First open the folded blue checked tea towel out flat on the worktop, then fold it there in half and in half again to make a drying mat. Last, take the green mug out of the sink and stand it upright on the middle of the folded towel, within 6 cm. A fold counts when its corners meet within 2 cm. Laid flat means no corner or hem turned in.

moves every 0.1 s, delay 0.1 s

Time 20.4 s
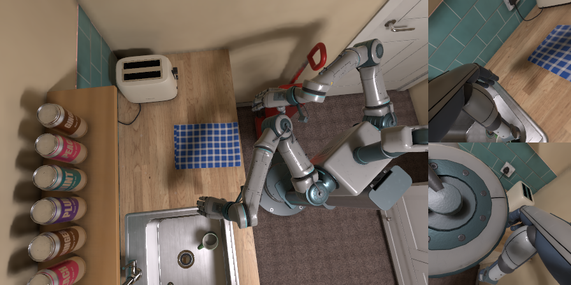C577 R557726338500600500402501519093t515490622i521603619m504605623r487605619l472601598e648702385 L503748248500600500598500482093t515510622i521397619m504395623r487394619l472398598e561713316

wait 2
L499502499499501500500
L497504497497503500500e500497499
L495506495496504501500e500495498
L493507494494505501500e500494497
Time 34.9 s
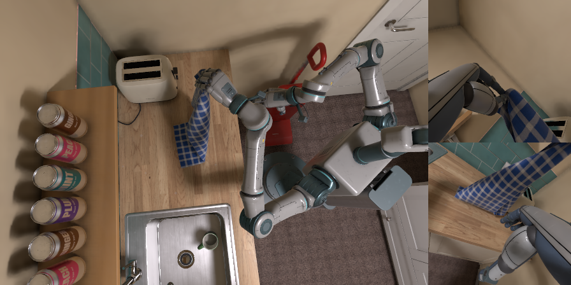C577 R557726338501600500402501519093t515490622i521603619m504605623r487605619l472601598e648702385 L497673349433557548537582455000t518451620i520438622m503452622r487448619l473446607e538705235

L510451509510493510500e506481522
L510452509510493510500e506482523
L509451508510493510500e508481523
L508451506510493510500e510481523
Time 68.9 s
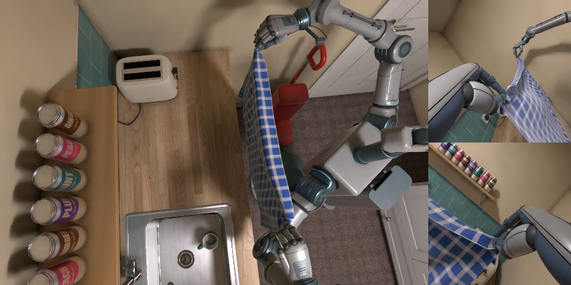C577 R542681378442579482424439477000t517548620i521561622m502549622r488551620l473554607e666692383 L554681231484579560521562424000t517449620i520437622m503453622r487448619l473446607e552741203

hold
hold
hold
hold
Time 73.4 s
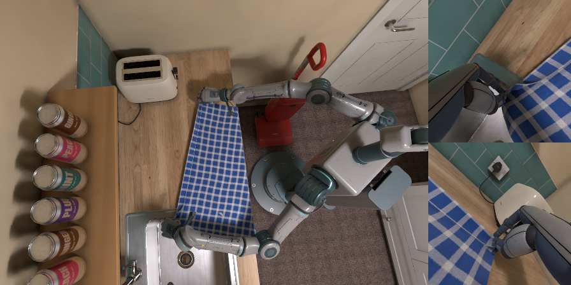C577 R487788372455589511411454504000t517548620i521561622m502549622r488551620l473554607e610725357 L458786226511599496596488474000t518448619i520436623m504456620r487448619l473446607e556763205

L500500500500499501500
hold
R500501501
L500499499
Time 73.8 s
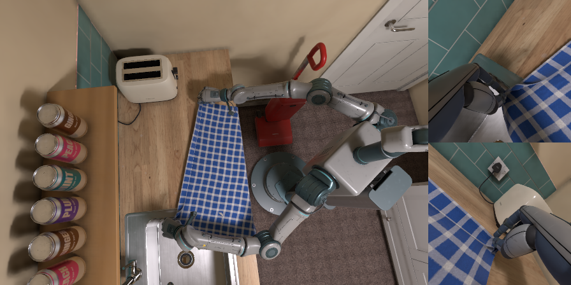C577 R487788372455589511411454504000t517548620i521561622m502549622r488551620l473554607e610725356 L458786226510599497596490475000t518448619i520436623m504456620r487448619l473446607e557763205

hold
hold
hold
hold
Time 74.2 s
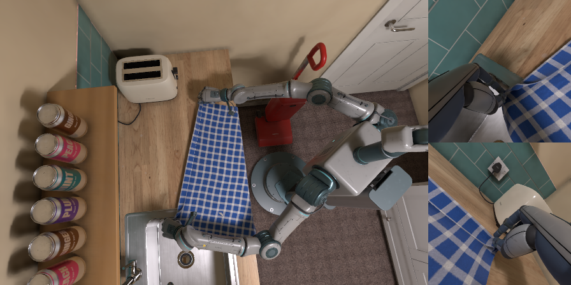C577 R488788372455588511411454504000t517548620i521561622m502549622r488551620l473554607e610725357 L458786226510599497596490475000t518448619i520436623m504456620r487448619l473446607e557763205

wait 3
Ri499485496 Lt501479486m501503498
Rt501514491i499491498m502499498r499507501l499505501 Lt500489492i500512497m500496500r500495501l499495501
Rt499492500i500502500m501513501r498517502l499512501 Lt497511501i501500500m499482504r500490501l499490501
Rt498475503i500509501m501520501r500518500l499515501 Lt497525503i501493500m499475503r500481500l499482501
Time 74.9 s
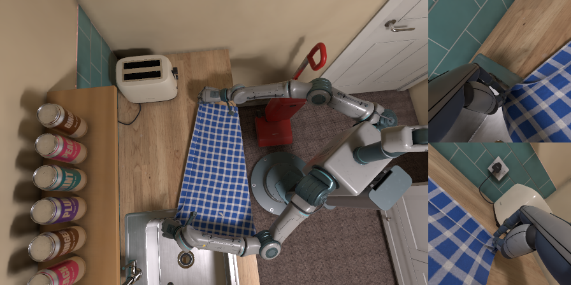C577 R488788372455588511411454504000t517549620i521562623m502549622r487553620l473555607e610725357 L458786226510599497596490475000t519448619i520436623m504455620r487447620l473445607e557763205

Rt497472503i500510500m501522501r501511499l500516500 Lt496530503i500491500m500478502r500485499l500487500
Rt498477502r501506499 Lt497525502m501488499l501492500
Rt499491500r500504499l501506499 Lt499511501m501493500r500495500l501494499
Rt500498500i500501500 Lt500502500i500499500r500498500
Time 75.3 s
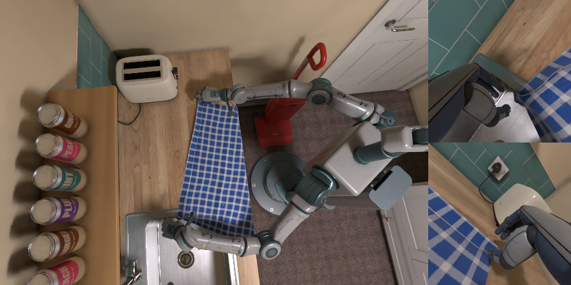C577 R488788372455588511411454504032t515524622i521572623m504571623r487569620l472573608e610725357 L458786225510599497596490475031t515475622i521428623m504431623r487429619l472429608e557763205

Rt500501500 Li500501500l500497500
hold
hold
hold
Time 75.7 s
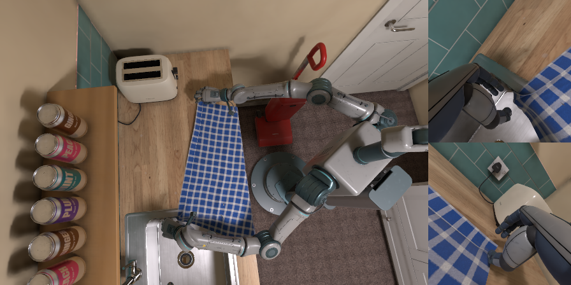C577 R488788372455588511411454504036t515523622i521573623m504573623r487573619l473575607e610725357 L458786225510599497596490475035t515477622i521428623m504427623r487427619l473425608e557763205

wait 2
R500498500 L500498500
R499487500 L500487500
R500475500500499499500t500494500i500506500m500506500r500507500l500505500 L500475501
R503467500501497498500t500482500i500516500m500517500r500518500l500515497 L500468502501503501500
R507465499502494497500r501515500 L501468503501506502500e492493503
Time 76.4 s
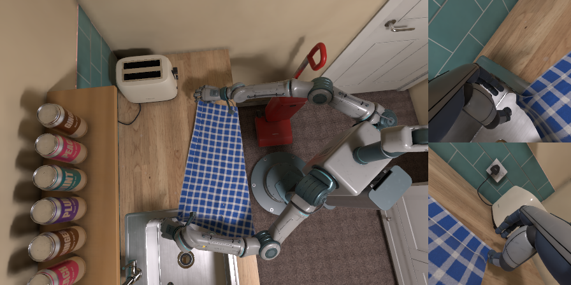C577 R487783372455589511411455504037t515522622i521574623m504574623r487574619l472576607e611722357 L458780226510599497596490475035t515477622i521428623m504427623r487427619l473425608e556761205

R517464497502490494500t500488500i500511500r501511500l500510497 L503472507502511503500
R528464495503487492500r500504500l500505498 L504477512503514503500
R537464492503486492500l500502499 L506483516503515504500
R543468489503487493500 L507488517502514504500
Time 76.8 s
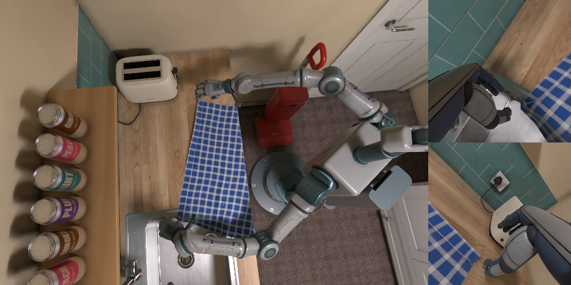C577 R494767371461592509408462490069t515505622i521589623m504590623r488590620l472590604e619711364 L459768229506600499592494460035t515477622i521428623m504427623r487427619l473425608e553759206

R546472489502487493500 L507494518502513503500e503498497
R548474489502487492500 L507497519502513503500
R549477489502487492500 L507500520503513504500
R548480489502487491500 L507502520503514504500
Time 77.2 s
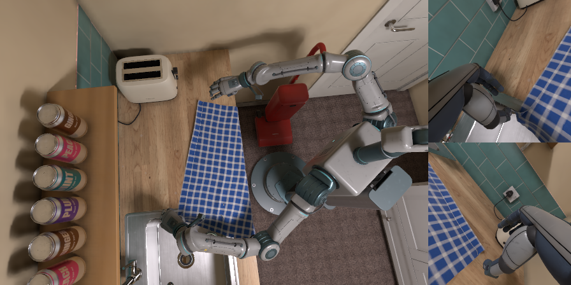C577 R514754366469595506409472471070t515505622i521589623m504590623r487590620l472591603e635697372 L462765237500600501582500442035t515477622i521428623m504427623r487427619l473425608e554759205

R546487489503486490500 L506507519503515504500
R541493490503485491500 L505511517503515504500
R525497494502490494500 L503508510502510503500
L501503503
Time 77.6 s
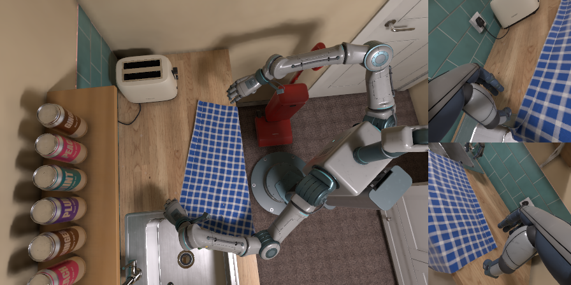C577 R532748361478597506413483454070t515505622i521589623m504590623r487590620l472591603e649692377 L464767244495600505569507428035t515477622i521428623m504427623r487427619l473425608e555762205

hold
R499502500499500499500
L500500500
hold
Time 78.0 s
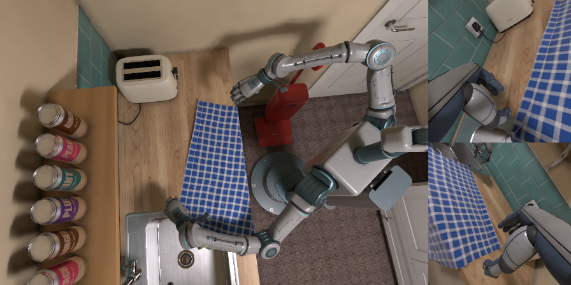C577 R536748360481598505415486449070t515505622i521589623m504590623r487590620l472591603e649692378 L465768246493600506564509424035t515477622i521428623m504427623r487427619l473425608e556763206

hold
L499501500
R499501500
hold
hold
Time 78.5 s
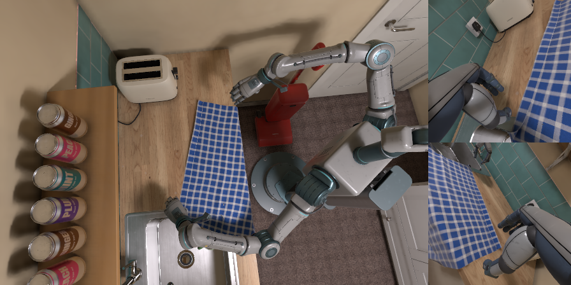C577 R536748360481598505415486449070t515505622i521589623m504590623r487590620l472591603e649692378 L465768246494600506565509424035t515477622i521428623m504427623r487427619l473425608e555763206

hold
L499506493504503502500t500513500i500487500m500488499r500487500l500492498
L497512487509506505500e509510498
L497515483510507507500t500511500m500490500l500492498e510511498
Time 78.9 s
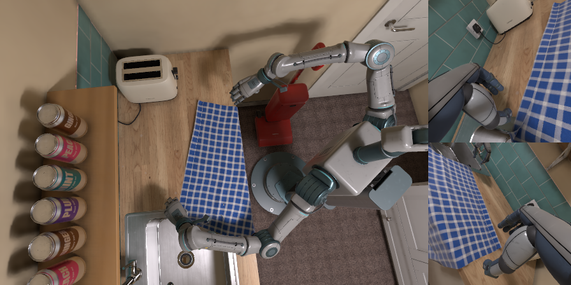C577 R536748361481598505415486449070t515505622i521589623m504590623r487590620l472591603e649692378 L464770244492599511562514423046t515483622i521422623m504422623r487421620l473421607e556764206

L497515483510508507500l500494498e509510499
L497515484510508507500e507507499
L497515484510507507500e504507501
L497515484510507507500e502505502
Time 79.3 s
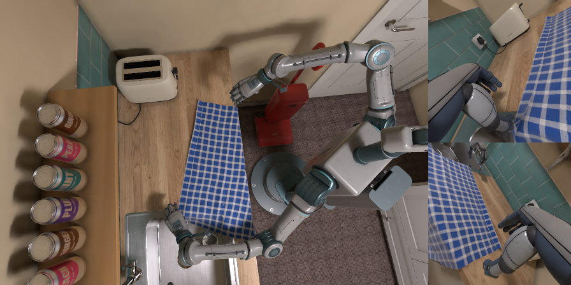C577 R536748360481598505415486449070t515505622i521589623m504590623r487590620l472591603e649692378 L463776238484595527550532420060t515490622i521415623m504415623r487414619l473414605e560768205

L497516485510507507500e500502501
L497518490508506505500e500500501
L497520496507504504500e498499500
L496517502e498499500
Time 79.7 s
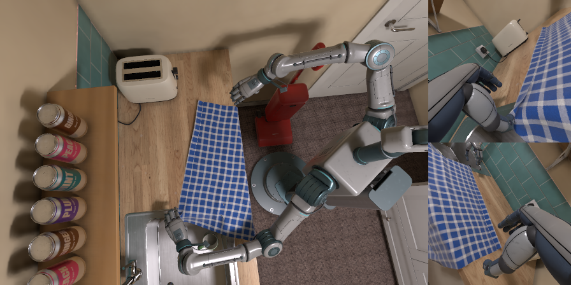C577 R536748360481598505415486449070t515505622i521589623m504590623r487590620l472591603e649692378 L461783233479588542539547421060t515490622i521415623m504415623r487414619l473414605e560769205

L496511507502501501500e498498500
L497506511e498497499
L497503512500501500500e498497500
L497501513e497497500
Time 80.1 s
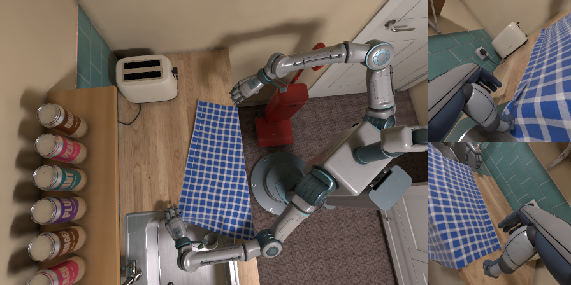C577 R536748360481598505415486449070t515505622i521589623m504590623r487590620l472591603e649692378 L459788236478586546537550422060t515490622i521415623m504415623r487414619l473414605e559768205

L497500514500502500500e496498502
L498501515500503500500
L497503518500503500500t503496500
L497504523501503500500t505493500
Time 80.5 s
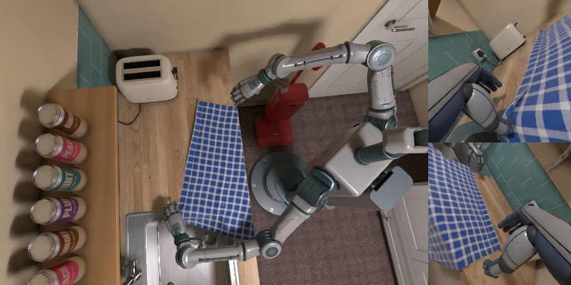C577 R536748360481598505415486448070t515505622i521589623m504590623r487590620l472591603e649692378 L459787240480587545534549420067t511497622i521415623m504415623r487414619l473414605e558766206

R497502503 L497506526502504500500t506488499
L497508528503505500500t509482499e495496501
L496509530504505500500t513475498
L497509532505505500500t515470498
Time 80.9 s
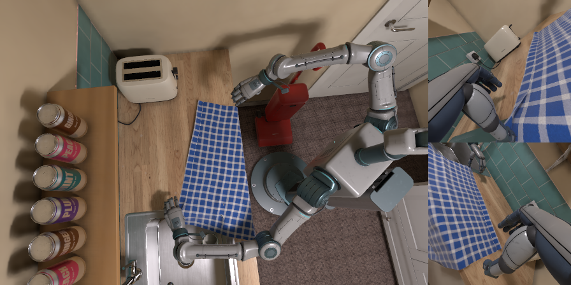C577 R537747359481598505415486449070t515505622i521589623m504590623r487590620l472591603e649692378 L459786245482589543531546417081t505511621i521415623m504415623r487414619l473414605e556763205

L496503504500500499500t518468499i500491499m500491500r500491500l499492497
L496503505499500499500t520470500
R497503505 L497501513504501501500t519475497r500492500
Lt516476496l500498499
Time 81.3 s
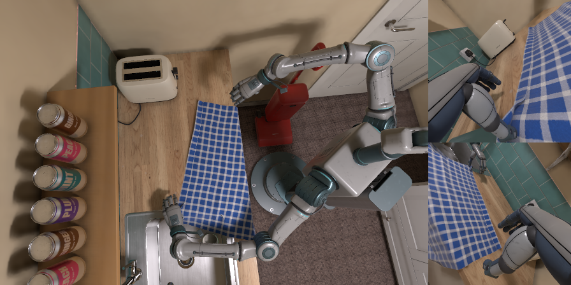C577 R536748360481598505415487449070t515505622i521589623m504590623r487590620l472591603e649692378 L458786246485592535529538412086t510509622i521407622m504407623r487407619l472407603e554759205

Lt517475496
Lt518475496m500499500
L499500513
L499500512t518475496
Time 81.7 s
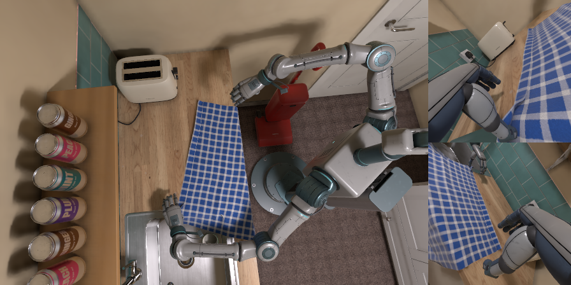C577 R536748359481598505415487449070t515505622i521589623m504590623r487590620l472591603e649692378 L459786246484592537527540412087t510508622i521406622m504406623r487405619l472406602e554759205

L499500511t519475496
L500500511
L500499511
L500499511t519476496
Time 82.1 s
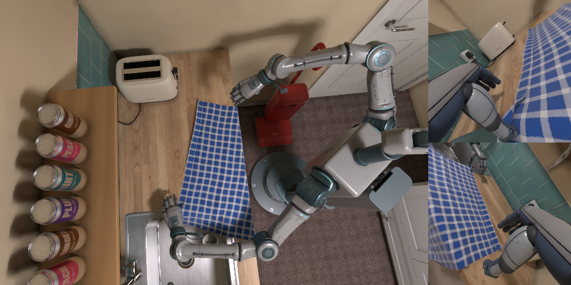C577 R536748359481598505415487449070t515505622i521589623m504590623r487590620l472591603e649692378 L458786245484591537527540413086t512506622i521406622m504406623r487405619l472406602e554759206

L500499510
hold
L500499510
L500498510t510495500i500509501m500504500r500505500l500503501
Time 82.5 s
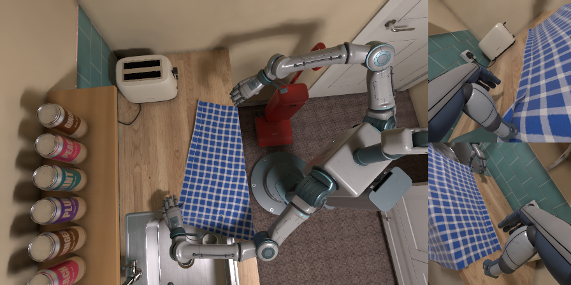C577 R536748359481598505415487449070t515505622i521589623m504590623r487590620l472591603e649692378 L458786244484591538527541413084t513504622i521406622m504406623r487405619l472406602e554759206

L502496507t504498500i500508501m500500499r500509500l500508503
L504495504t502493501i500510501m500502500r500509500
Lt498492501i500509501m500503500r500508500l500507503
R500500499 L501500497t497499499i500501500m500502500r500501500l500502501
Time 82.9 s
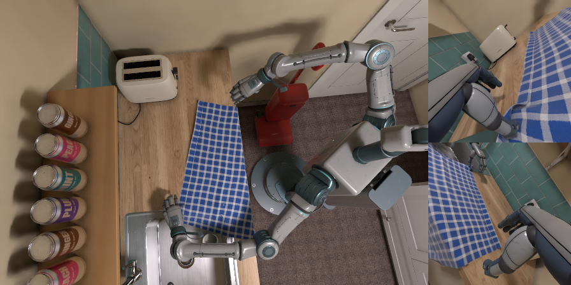C577 R536748361481598505415486449070t515505622i521589623m504590623r487590620l472591603e649692378 L459785246484590540527543414074t517500623i521415623m504407623r487414620l472413605e554760205

Lt499492499m500505500r501500500l501500500
Lm500505500r500499500
Lt500497500m500505500l500499500
R501500501 L500499501t500497500
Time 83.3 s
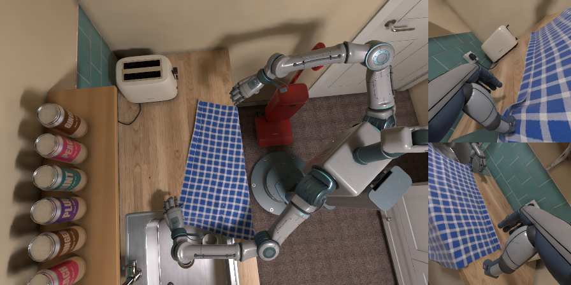C577 R536748360481598505415486448070t515505622i521589623m504590623r487590620l472591603e649692378 L459785245484590541528544415063t515492622i521416623m504413623r488415620l473414605e555761205

Lt500489499i500509500m500503500r500507500l500506502
Lt500498500i500499500m500501500r500499500l500499500
Li500498500r500499500l500499500
hold
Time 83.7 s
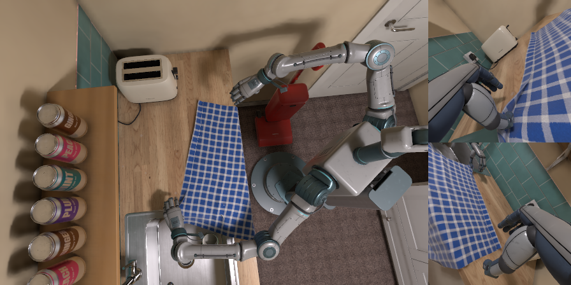C577 R536748360481598505415486449070t515505622i521589623m504590623r487590620l472591603e649692378 L459785245484590541528544415055t515486622i521418623m504415623r487417620l472416606e555761205

hold
hold
hold
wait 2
L499501507503499500500
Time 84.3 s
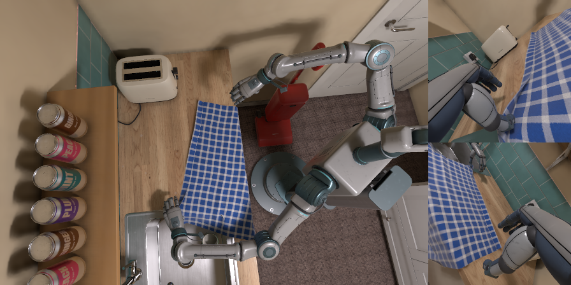C577 R536748360481598505415486449070t515505622i521589623m504590623r487590620l472591603e649692378 L459785245484590541528544415060t515490622i521415623m504415623r487415620l472414605e555761205

L498501513506498500500
L497501515508497500500
L498502516507498500500
L500502517504501500500
